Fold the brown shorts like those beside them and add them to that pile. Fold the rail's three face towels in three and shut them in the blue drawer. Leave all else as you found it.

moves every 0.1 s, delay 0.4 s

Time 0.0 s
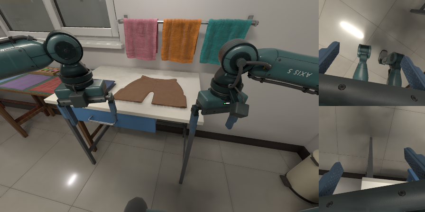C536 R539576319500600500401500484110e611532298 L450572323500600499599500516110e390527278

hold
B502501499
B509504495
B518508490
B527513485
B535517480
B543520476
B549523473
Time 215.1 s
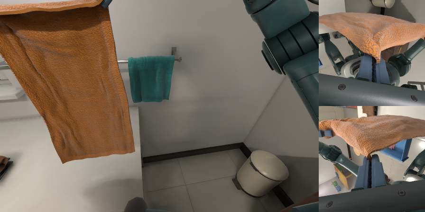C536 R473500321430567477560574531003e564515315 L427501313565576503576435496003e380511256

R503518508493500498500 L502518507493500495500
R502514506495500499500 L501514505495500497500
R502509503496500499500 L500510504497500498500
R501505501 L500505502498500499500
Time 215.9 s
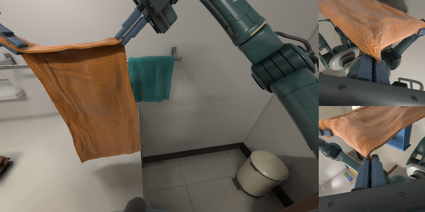C536 R476516328432563462563576515003e566527319 L430517320576563488564424508003e379520261

B494500500
B483500500
B469500501
B457500501
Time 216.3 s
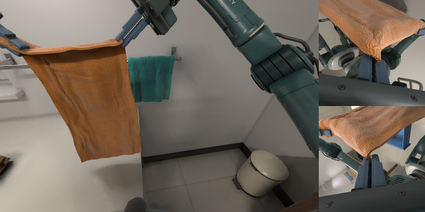C536 R476517328432563462563576514003e566527319 L430518320577563487564424509003e379520261

B447500501
B440500501
B437500501
B435499501
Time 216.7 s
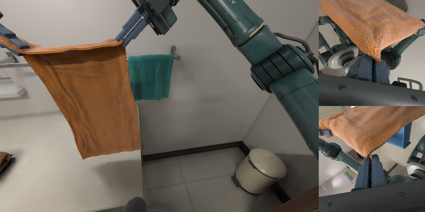C536 R476517328433563462563576514003e566527318 L430518320577563487564424509003e379520261

B437499501
B442500501
B449500501
B458500501
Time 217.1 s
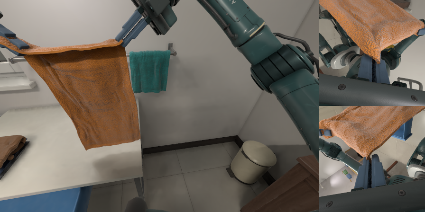C536 R476517328432563462563576514003e566527319 L430518320577563487564424509003e379520261

B470500501
B483500500
hold
B500502500
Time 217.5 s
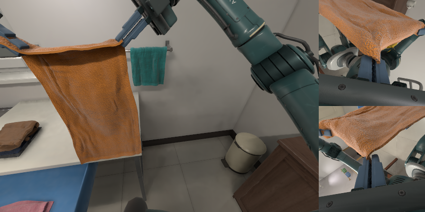C536 R476517328432563462563576514003e566527319 L430518320577563488564424509003e379520261

B501506500
B500509500
B499512500
B498515500
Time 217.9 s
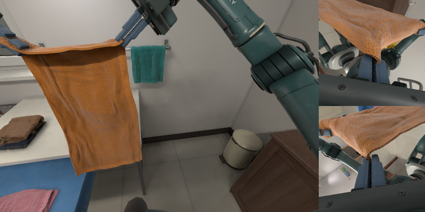C536 R476516328432563462563576514003e566527319 L430518320577563488564424509003e379520261

B498518499
B498521499
B498524500
B498526500
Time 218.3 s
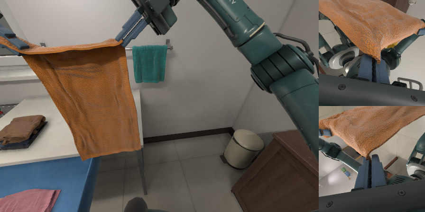C536 R476517328432563462563576514003e566527319 L430518320577563487564424509003e379520261

B498528499
B498530499
B498533500
B498534500
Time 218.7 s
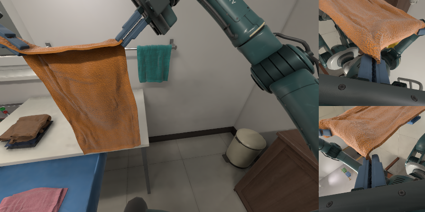C536 R476517328432563462563576514003e566527319 L430518320577563487564424509003e379520261

B498536499
B498537499
B497538499
B497539499
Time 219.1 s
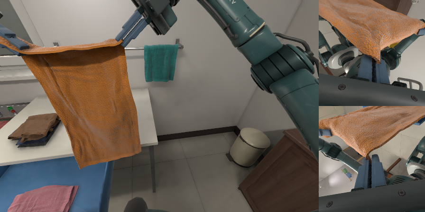C536 R476517328432563462563576514003e564527318 L430518320577563487564424509003e377520261

B497541499
B497541499
B497540500
B498540500
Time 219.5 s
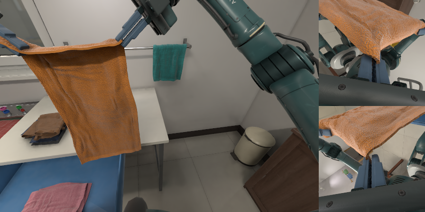C536 R476517328432563462563576514003e566527319 L430518320577563487564424509003e379520261

B498540499
B497541499
B497539499
B497538499
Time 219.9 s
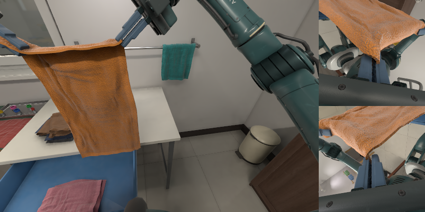C536 R476517328433563462563576514003e566527319 L430518320577563487564424509003e379520261

B498536499
B498535500
B498533500
B498532499
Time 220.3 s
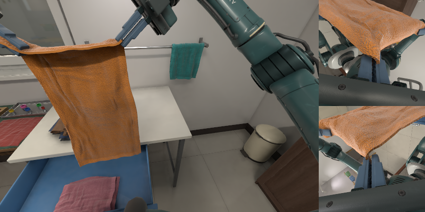C536 R476517328432563462563576514003e566527319 L430518320577563487564424509003e379520261

B498530499
B498527499
B498524500
B498522500
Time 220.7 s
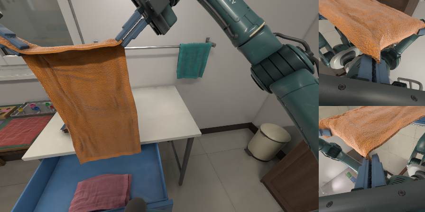C536 R476517328433563462563576514003e566527319 L430518320577563487564424509003e379520261

B499520500
B499517499
B499513499
B499510500
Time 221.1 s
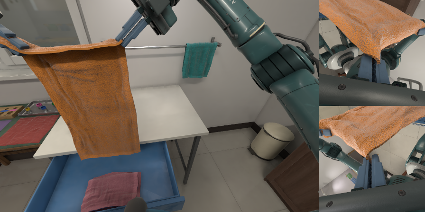C536 R476517328433563462563576514003e566527319 L430518320577563487564424509003e379520261

B499508500
hold
hold
hold
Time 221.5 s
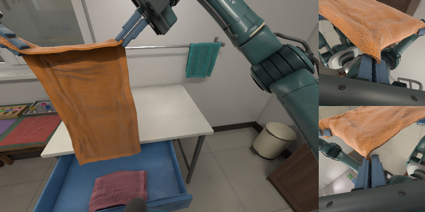C536 R476517328433563462563576514003e566527319 L430518320577563487564424509003e379520261

hold
hold
hold
hold
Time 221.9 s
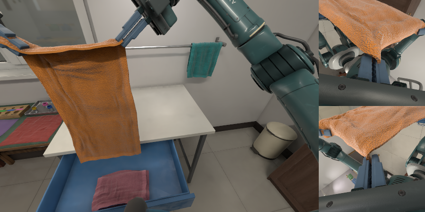C536 R476517328433563462563576514003e566527319 L430518320577563487564424509003e379520261

hold
R500500500 L500500500
hold
hold
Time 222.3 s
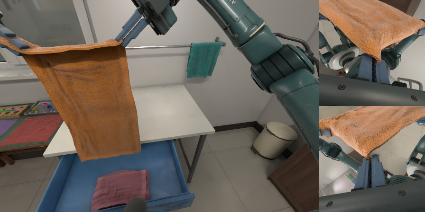C536 R476517328432563462563576514003e566527319 L430518320577563487564424509003e379520261

hold
hold
hold
hold
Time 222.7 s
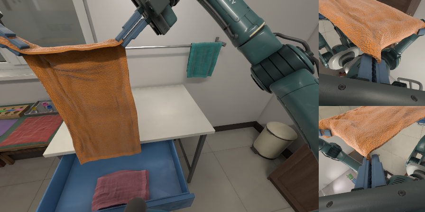C536 R476517328432563462563576514003e566527319 L430518320577563487564424509003e379520261

hold
hold
hold
hold
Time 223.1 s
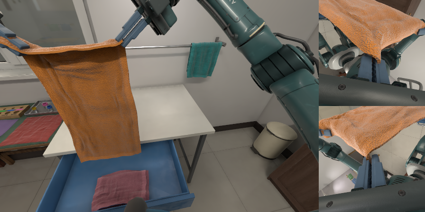C536 R476517328432563462563576514003e566527319 L430518320577563487564424509003e379520261

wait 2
R501505501 L500505500
R501512502 L501512501
R501519503 L501519502
R502523503 L502523502
R502525502 L502525502
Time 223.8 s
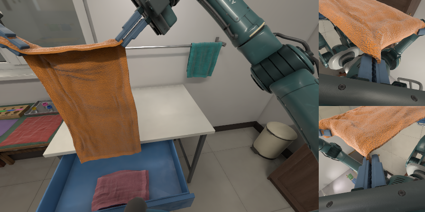C536 R476517328432563462563576514003e566528319 L430518320577563487564424509003e379521261

R502525502 L502525501
R502525502 L501525501
R502524502 L501525501
R501525501 L501525501e496507495
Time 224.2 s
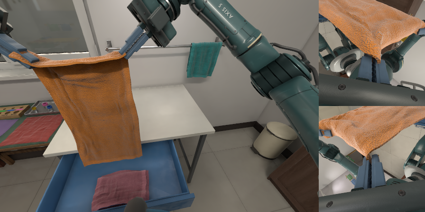C536 R477525329432563462563576514003e568532319 L431526320577563487564424509003e377524260

R501525501 L501525501
R501525501 L501524500500499500500
R501525501 L500525500
R500525500499500500500 L500525500
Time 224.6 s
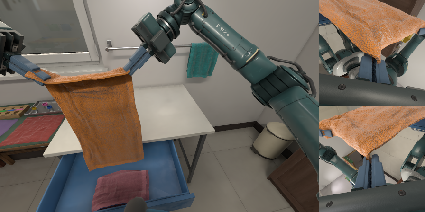C536 R477535329433563462563576514003e571538319 L432537321577563487564424509003e375529259

R501525499 L500525499499500499500
R501525498498501500500 L500525498
R501526497 L500525497498500500500
R500524496498500500500 L501524496498500500500
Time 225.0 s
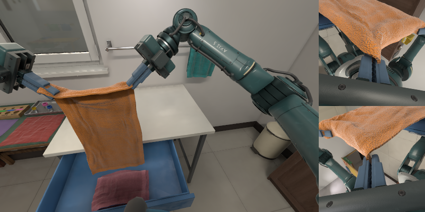C536 R478546329432563462563576514003e574544319 L432547321577563488564424509003e374532256

R501522495498500499500 L501522494498500500500e497505494
R502520491 L501520491498500500500e496504491
R502518487499500500500 L502518487e495504488
R503517483499500500500 L503516483499500500500
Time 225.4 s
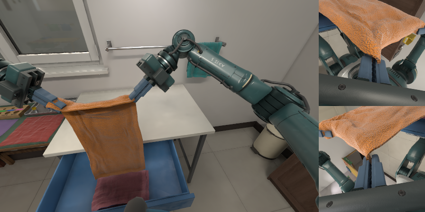C536 R478557328432562461563577512003e577551318 L432558320577562487563423511003e372536255

R504516481 L503516480
R504515479499500499500 L504515478499500499500
R504515478498500499500 L504515477498500499500
R503516477 L504515478
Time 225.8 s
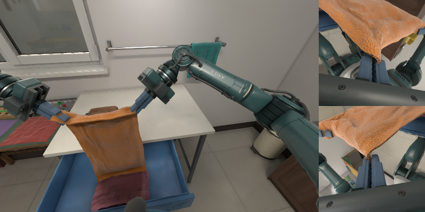C536 R479565324432561459563577511003e580556316 L433567316577562485563424512003e371539252

R504516479499500500500 L503516479499500500500
R504517480499500500500 L503516480499500500500
R503517482498500500500 L503516481
R503517482 L503517482499500500500
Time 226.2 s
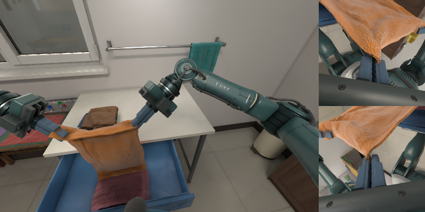C536 R480572315433561458564576509003e584560314 L435573306578561484562423514003e368541244

R503517482 L503517482
R503517482 L503517482498500500500
R503517483499500499500 L503517482
R503518483 L503517482
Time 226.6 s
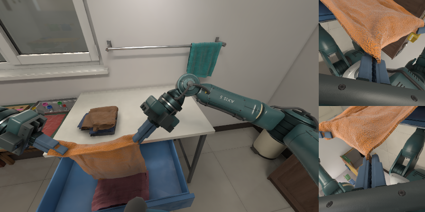C536 R482579307433560457564577508003e589564311 L436580298578560484562423514003e367543237

R503518482 L503517482499500500500
R503515484499500500500 L503516484
R503514486 L502514487
R502511490 L501510489
